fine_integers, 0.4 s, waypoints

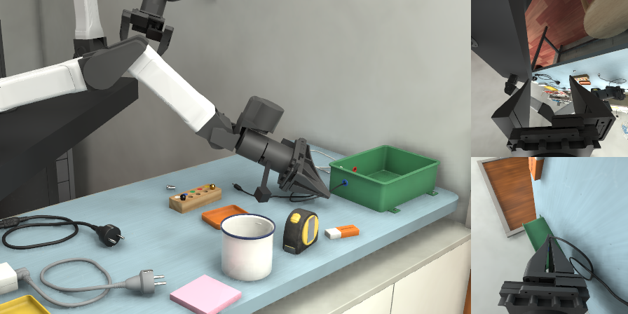R 759 -186 32, 91 13 -40, -42 31 -85, 1. L 274 120 216, -8 -63 -77, 93 23 -28, 75. Camera 778 -1341 514, -16 93 -34, 98 18 2
75928,-18605,3161,-12672,16138,-6742,138,27383,11976,21596,15543,21979,-8469,7500

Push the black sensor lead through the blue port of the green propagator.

77914,-15619,4073,-14244,14029,-7493,0,27382,11971,21600,15547,21975,-8469,7500
